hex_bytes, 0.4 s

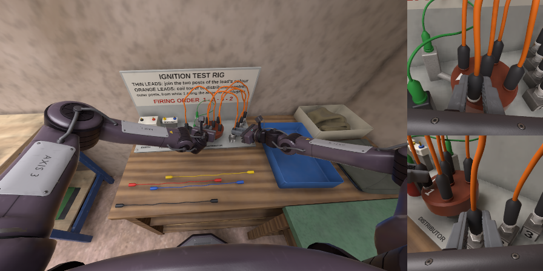R 173 540 517, -65 42 63, 70 0 72, 19. L 24 523 521, 26 43 87, 96 0 -29, 19. Base. Head -3 48. Camera 642, 0 75 66, 100 0 0

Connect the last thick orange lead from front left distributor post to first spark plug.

80C8057F480A811807B1F8027FF7FA7F27FE7FFB1B7FB8007FF800800
